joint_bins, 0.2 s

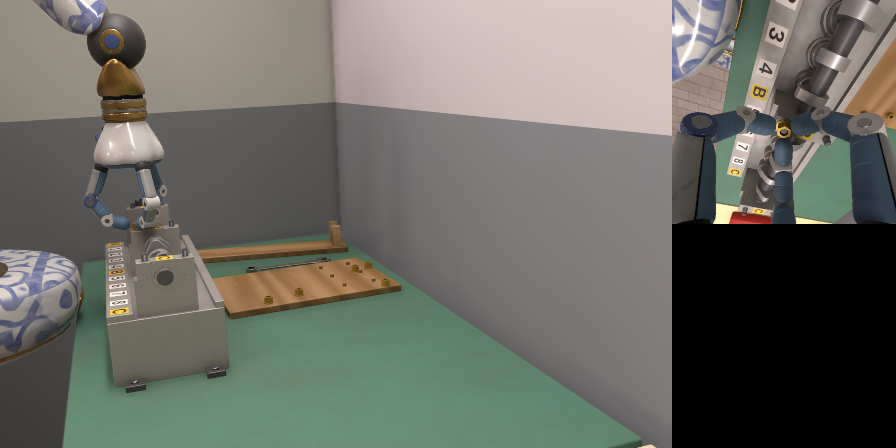R joints 18 -5 8 140 1 44 -2, 319 -44 148, 0 0 -100, 99 -15 0, 17, tips 0 -17 132, 14 8 133, -14 8 132. Torso joints 458. Base. Camera 306 -1027 353, 29 93 -22, 95 -30 -4

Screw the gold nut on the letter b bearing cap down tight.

122 128 122 128 128 128 49 31 128 128 128 128 128 128 128 128 128 128 128 128 128
